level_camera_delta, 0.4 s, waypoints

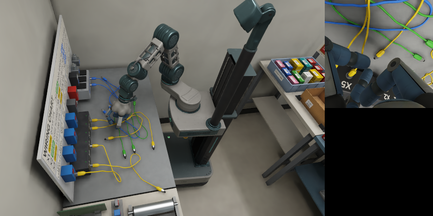R -154 996 694, -24 94 -24, 13 -21 -97, 43, tips 0 -31 128, -24 0 98, 0 31 157, -31 0 157. Base. Camera 1916, 7 77 63, 100 -10 0

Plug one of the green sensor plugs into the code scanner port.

R564501471497429494499t500500500i500500500m500500500r500500500 B500500500
